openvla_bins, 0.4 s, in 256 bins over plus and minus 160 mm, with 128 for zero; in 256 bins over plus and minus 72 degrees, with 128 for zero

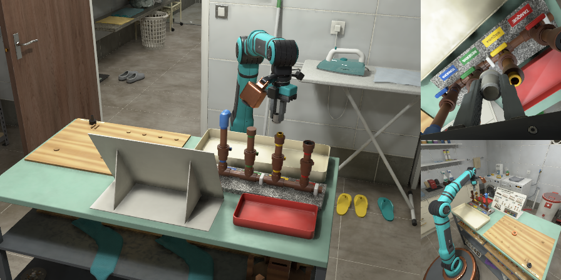R 229 -82 1642, -2 89 46, 72 33 -61, 23. Base. Camera 1811, 2 -89 -46

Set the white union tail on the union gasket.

184 154 96 128 128 128 0 128 128 128
